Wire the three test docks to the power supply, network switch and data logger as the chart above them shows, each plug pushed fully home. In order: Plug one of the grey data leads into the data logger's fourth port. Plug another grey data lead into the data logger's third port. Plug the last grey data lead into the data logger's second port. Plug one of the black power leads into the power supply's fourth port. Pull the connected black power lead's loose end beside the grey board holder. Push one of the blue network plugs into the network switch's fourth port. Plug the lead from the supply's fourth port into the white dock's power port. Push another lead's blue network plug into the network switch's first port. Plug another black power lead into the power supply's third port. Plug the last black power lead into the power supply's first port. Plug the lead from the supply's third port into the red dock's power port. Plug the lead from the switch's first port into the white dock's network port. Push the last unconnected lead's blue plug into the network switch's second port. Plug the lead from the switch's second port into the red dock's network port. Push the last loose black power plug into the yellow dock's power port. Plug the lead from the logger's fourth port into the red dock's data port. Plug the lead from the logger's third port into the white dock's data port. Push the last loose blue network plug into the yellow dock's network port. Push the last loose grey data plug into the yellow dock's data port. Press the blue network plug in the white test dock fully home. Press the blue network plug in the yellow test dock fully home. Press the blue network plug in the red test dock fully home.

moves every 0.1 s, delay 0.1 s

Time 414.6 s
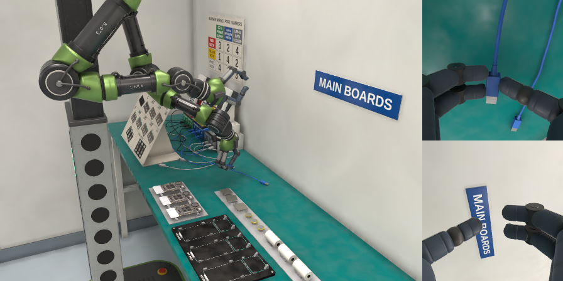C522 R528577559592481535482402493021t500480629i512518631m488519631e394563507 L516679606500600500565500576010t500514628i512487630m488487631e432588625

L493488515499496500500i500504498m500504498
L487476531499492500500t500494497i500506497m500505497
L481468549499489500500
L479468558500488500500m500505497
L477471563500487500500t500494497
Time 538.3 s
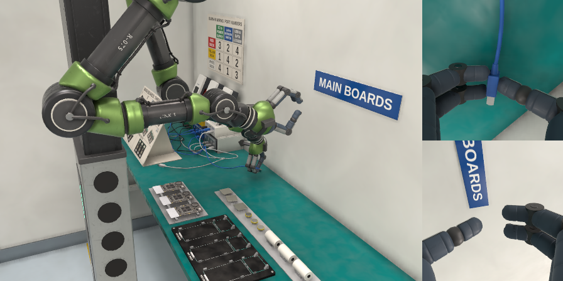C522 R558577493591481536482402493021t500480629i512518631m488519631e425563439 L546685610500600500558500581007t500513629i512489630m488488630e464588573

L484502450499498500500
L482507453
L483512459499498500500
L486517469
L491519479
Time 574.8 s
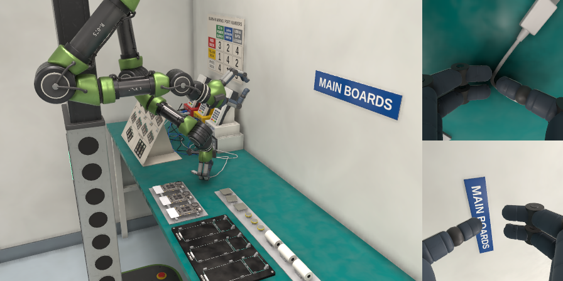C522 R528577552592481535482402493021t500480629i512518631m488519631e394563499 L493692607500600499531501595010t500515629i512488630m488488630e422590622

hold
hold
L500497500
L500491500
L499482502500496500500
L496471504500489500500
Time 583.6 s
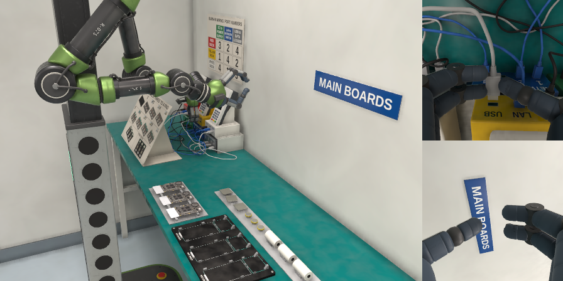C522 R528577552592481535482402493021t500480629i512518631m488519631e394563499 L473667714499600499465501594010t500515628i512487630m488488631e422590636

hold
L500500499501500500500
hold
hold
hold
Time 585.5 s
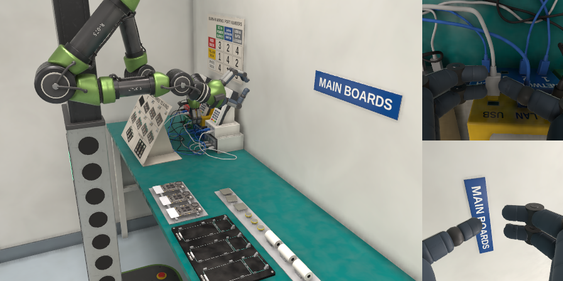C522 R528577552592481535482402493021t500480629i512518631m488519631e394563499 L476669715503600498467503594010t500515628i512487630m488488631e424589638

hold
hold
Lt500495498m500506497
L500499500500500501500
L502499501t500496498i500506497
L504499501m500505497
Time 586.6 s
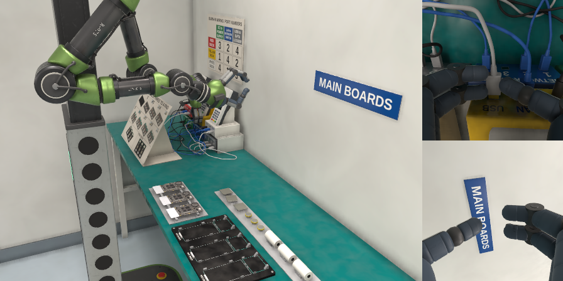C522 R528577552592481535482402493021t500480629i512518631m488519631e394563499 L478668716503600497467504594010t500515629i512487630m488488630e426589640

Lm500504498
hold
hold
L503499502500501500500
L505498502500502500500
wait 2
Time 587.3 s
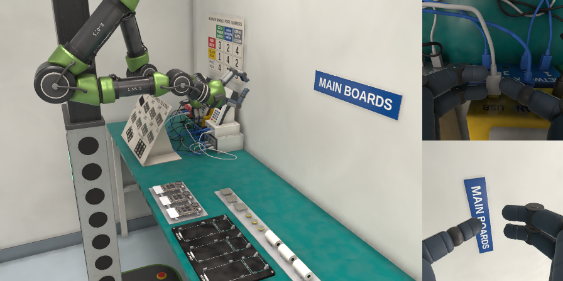C522 R528577552592481535482402493021t500480629i512518631m488519631e394563499 L478668716502600497468504595010t500515629i512487630m488488630e426589640

hold
hold
L502499501t500497499i500504498m500503499
L500500500501500499500t500499500i500501500m500501500
L499502500505498496500t500501500i500499500m500499500
L498504500509497493500t500503500i500497500m500497500
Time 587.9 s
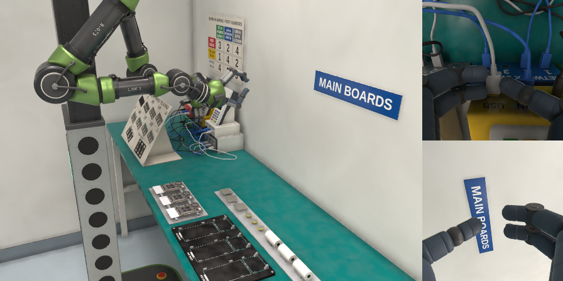C522 R528577552592481535482402493021t500480629i512518631m488519631e394563499 L478668716503600497469504595011t500516629i512487630m488488630e426589640

L498504500509497494500t500504500i500496500m500496500
Lt500504500
hold
L499501500t500504501
hold
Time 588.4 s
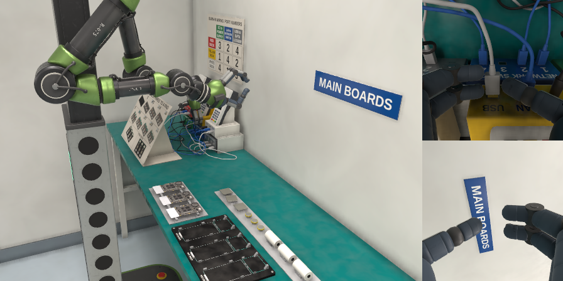C522 R528577552592481535482402493021t500480629i512518631m488519631e394563499 L478669717509599506466497594018t500518628i512483630m488484630e423590636

hold
Lt500504501
hold
L499503500t500504501
L499505500
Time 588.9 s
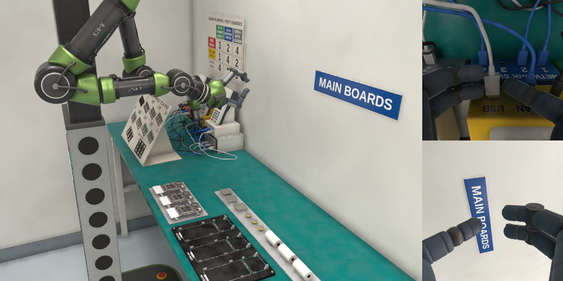C522 R528577552592481535482402493021t500480629i512518631m488519631e394563499 L478669716509599506466497594019t500519628i512483630m488484630e423590636

L499505500t500504502
hold
hold
Lt500501502i500503500m500503500
Lt500498502i500505500m500505500
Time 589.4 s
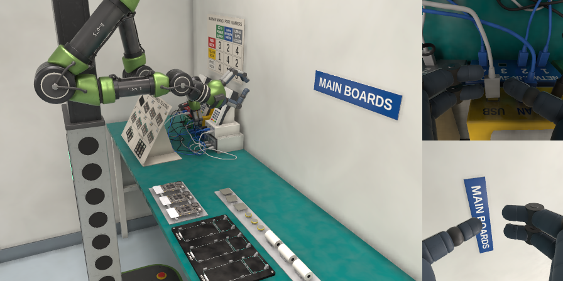C522 R528577552592481535482402493021t500480629i512518631m488519631e394563499 L478670716509599507466497594020t500520628i512483630m488484630e423590636

Lt500497501
Lt500497501i500505500m500500501
Lt500501501i500505500m500499500
Lt500500501i500501499m500502499
Lt500497498i500502498m500505497
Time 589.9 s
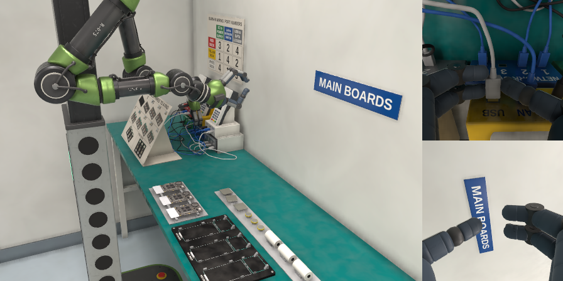C522 R528577552592481535482402493021t500480629i512518631m488519631e394563499 L478670716509599507466497594012t500516629i512488631m488486631e423590636

Lt500494497i500504497m500507497
Lt500493496i500505497
Li500506498
Lm500506498
L500499501t500495498i500505498
L501499502
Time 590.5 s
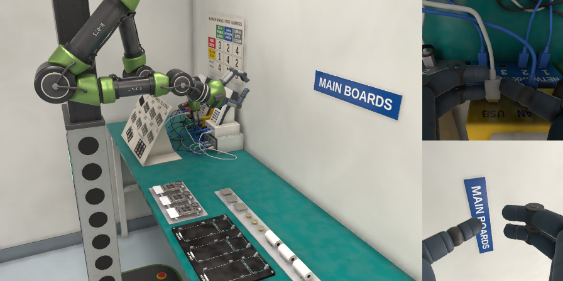C522 R528577552592481535482402493021t500480629i512518631m488519631e394563499 L478671716509599506466497594010t500515627i512488630m488487630e423590636

L501498502
hold
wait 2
Lt500493496i500506497m500508496
Lt500490494i500509495m500511494
L503499502499500499500t500489494
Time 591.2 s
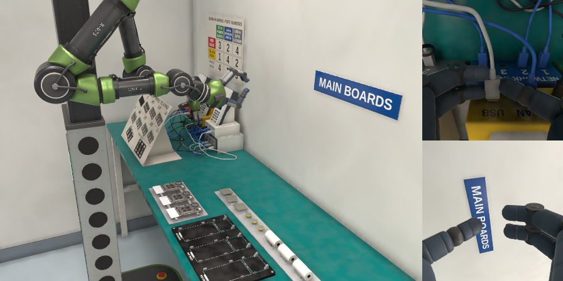C522 R528577552592481535482402493021t500480629i512518631m488519631e394563499 L478670716509599506466497594009t500514628i512488630m488487630e423590636

L505498504t500489494i500510495m500512494
L507496505498500499500
L509496506
L510496506
L511497507500499499500
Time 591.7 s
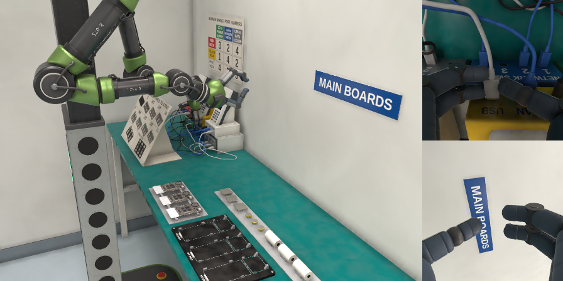C522 R528577552592480535482402493021t500480629i512518631m488519631e394563499 L478670717509600504466500594008t500513627i512488630m488487631e424589637

L512498507
L512497507
L512497507
hold
hold
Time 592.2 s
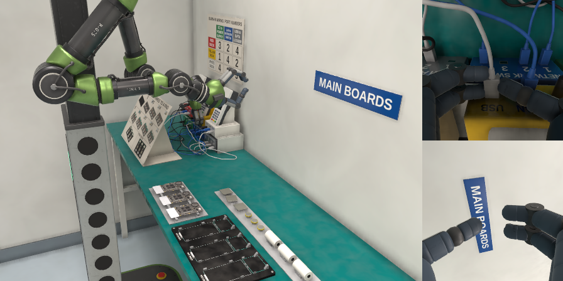C522 R528577552592480535482402493021t500480629i512518631m488519631e394563499 L479670717509600503465500594008t500513627i512488630m488487631e425589639

hold
L505498503
L500498500
L498499499500500499500
L498499499
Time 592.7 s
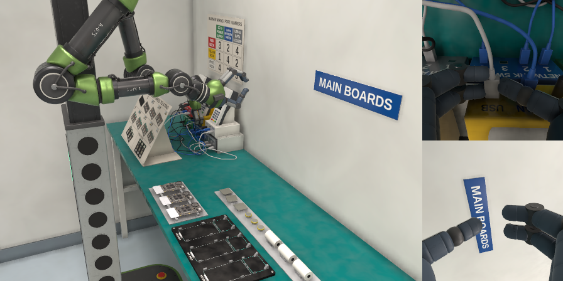C522 R528577552592480535482402493021t500480629i512518631m488519631e394563499 L479670717510599504466500594008t500513627i512489629m488487631e424589638

hold
hold
hold
Lt500491494i500508496m500511494
L499499499t500497498i500502499m500504497
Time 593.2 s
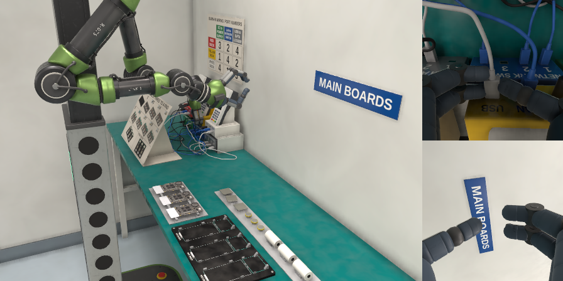C522 R529577552592481535482402493021t500480629i512518631m488519631e395563499 L479670717510599504466500594008t500513627i512489629m488487631e424590637

Lt500504501i500494500m500496499
Lt500507502i500492501m500493500
Lt500507502i500491501m500493499
Lt500507502m500495500
Lt500506502i500498500m500498500
Lt500506502
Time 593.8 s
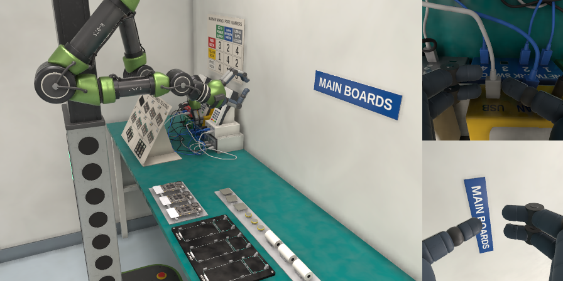C522 R528577552592481535482402493021t500480629i512518631m488519631e394563499 L479669717510599504466500594021t500519628i512481630m488480630e423590637

L497498500
L494494499t500505503
L490488497
L485481494
L485480494t500501501
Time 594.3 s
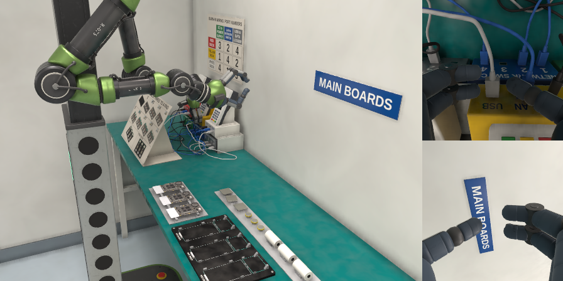C522 R529577552592481535482402493021t500480629i512518631m488519631e394563499 L477667716510599504466500594026t500524631i512480630m488480630e422590635

L489486495t500497499
L495493497
Lt500497498
hold
hold
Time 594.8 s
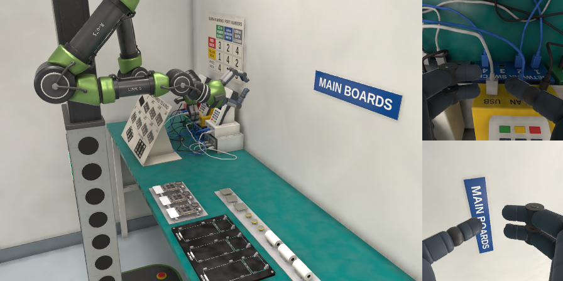C522 R528577552592481535482402493021t500480629i512518631m488519631e394563499 L473663715510599504466500594024t500522630i512480630m488480630e419590632

L497486494500499501500
L495472487500497502500
L495459478500496500500
L497456470502496496500
L502459466504497489500
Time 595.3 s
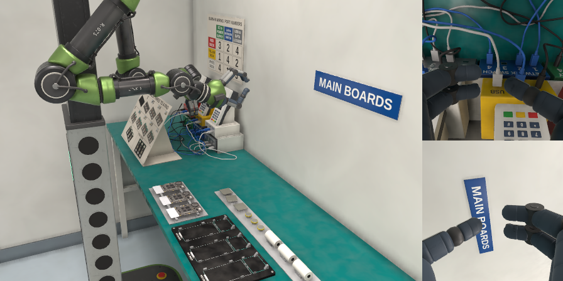C522 R528577552592481535482402493021t500480629i512518631m488519631e394563499 L472656711509600504463500593024t500521629i512480630m488480630e416591629

L506466464506498484500
L509474466507498481500
L509481471507499482500
L506488481505499487500
hold
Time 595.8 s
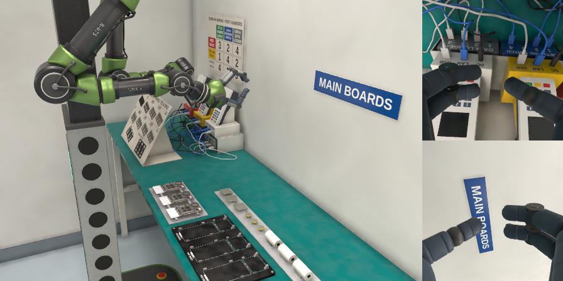C522 R528577552592481535482402493021t500480629i512518631m488519631e394563499 L475642698529595513460500592024t500521629i512480630m488480630e403590616

hold
hold
hold
hold
L500500499t500502503i500498503m500499503
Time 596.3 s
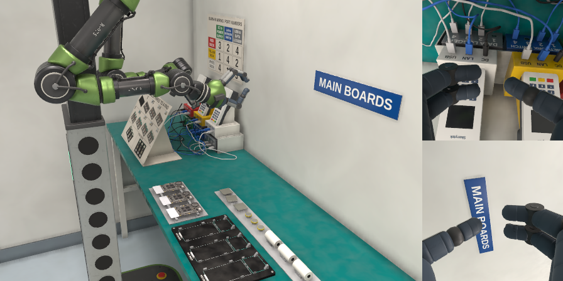C522 R528577552592481535482402493021t500480629i512518631m488519631e394563499 L476640696534593515459500591024t500521629i512480630m488480630e400589614

Lt500514512i500487511m500487511
Lt500534518i500467517m500467517
Lt500546514i500458514m500458514
Lt500540505i500462506m500463506
Lm500478500
Lt500510498i500486498m500486498
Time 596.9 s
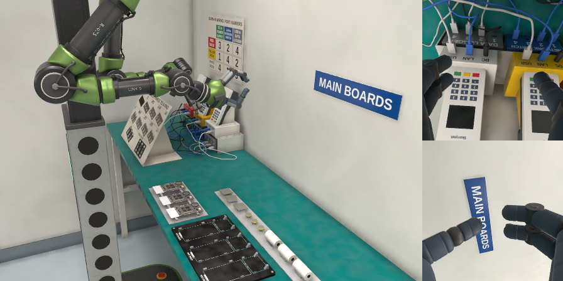C522 R528577552592481535482402493021t500480629i512518631m488519631e394563499 L476640696534593515459500591108t500565648i512440648m488440649e400589614

Lt500504499i500493499
hold
L506506497498500504500t500491500i500510500m500509500
L517518492495500510500t500488500i500512500m500512500
L528531487493500516500t500489500i500511500m500511500
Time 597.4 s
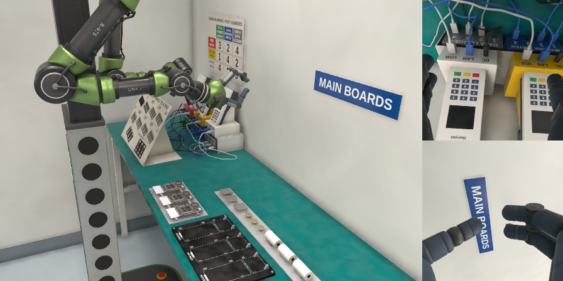C522 R528577552592481535482402493021t500480629i512518631m488519631e394563499 L477641695534593515459500591126t500573646i512428647m488428647e400589614

L534539484492500518500t500490499i500510499m500510499
L531540484493500517500t500489500i500511500m500511500
L525537487494500515500t500489500i500511500m500511500
L515527491495501511500t500488500i500512500m500512500
L507515495t500489500i500511500m500511500
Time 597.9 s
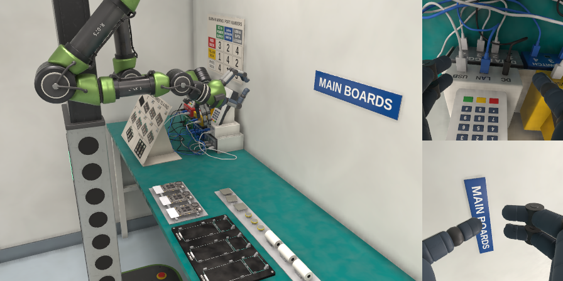C522 R528577552592481535482402493021t500480629i512518631m488519631e394563499 L487654690513599506459500591094t500557646i512445647m488445647e415591627

Lt500489500i500511500m500511500
L499501499500500500500t500489500i500512500m500512500
Lt500488500i500512500m500512500
Lt500488500i500512500m500512500
Lt500488500i500512500m500512500
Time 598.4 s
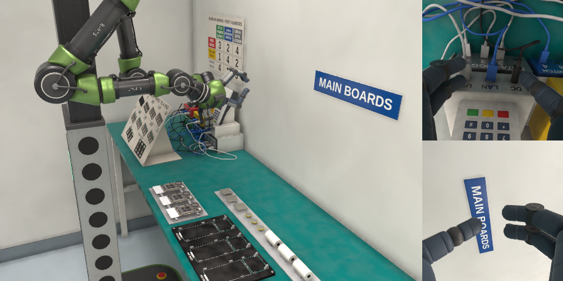C522 R528577552592481535482402493021t500480629i512518631m488519631e394563499 L490660688506600503460500592058t500538646i512463647m488463647e419591629

Lt500487500i500512500m500512500
Lt500488500i500512500m500512500
Lt500494499i500505499m500505499
Lt500498500i500502500m500502500
L499499499500500501500t500494500i500506500m500506500
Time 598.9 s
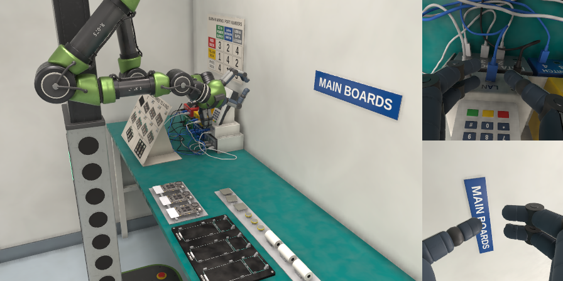C522 R529577552592481535482402493021t500480629i512518631m488519631e394563499 L490660688506600503460500592025t500521646i512479647m488479647e419591629

L495499498499500503500t500495500i500505500m500505500
L491500497497500505500t500495500i500505500m500505500
L487502497496500508500t500496499i500503499m500503499
L487504497496500509500t500499500i500501500m500501500
L489506497497500509500t500496498i500504499m500504499
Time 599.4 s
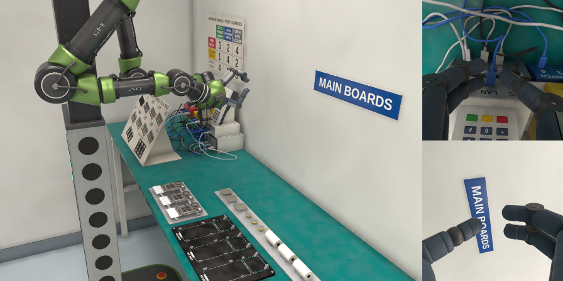C522 R528577552592481535482402493021t500480629i512518631m488519631e394563499 L487660688501600500460500592014t500516645i512484647m488484647e420590629

L492508498497500507500t500500501i500501500m500500501
L496509499t500501500m500501500
L498510500t500502501
L499509500
L499507501
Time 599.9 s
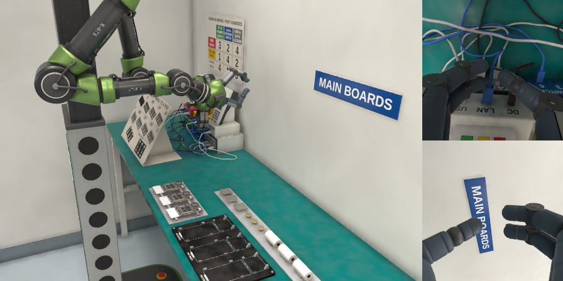C522 R528577552592481535482402493021t500480629i512518631m488519631e394563499 L484663687492600496460500592012t500515645i512486646m488486647e422590631

hold
hold
hold
L501499500
L502499501
L504499501
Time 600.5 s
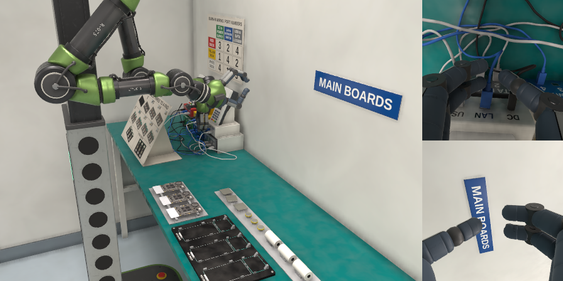C522 R528577552592481535482402493021t500480629i512518631m488519631e394563499 L484665687492600496460500592012t500515646i512486646m488486646e423590631

L504499502
L506499501
L506498501
L506498501
hold
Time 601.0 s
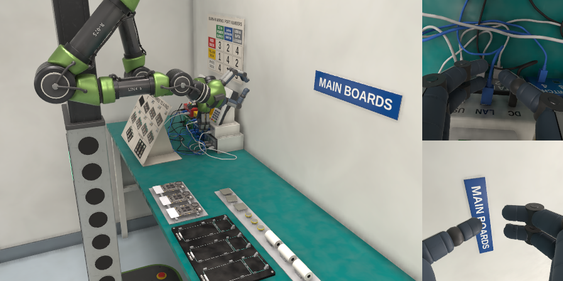C522 R528577552592481535482402493021t500480629i512518631m488519631e394563499 L486665688492600496460500592013t500515646i512486646m488485647e424590632

Lm500502500
Lm500503500
hold
hold
Lm500504499
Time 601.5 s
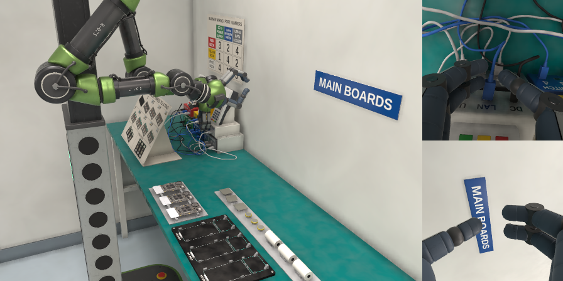C522 R529577552592481535482402493021t500480629i512518631m488519631e394563499 L487665688492600496460500592013t500515646i512486646m488484647e425590632

hold
L499500501m500504498
hold
hold
L499500500500501498500t500502500i500497500m500501498
L500500500500502496500t500503500
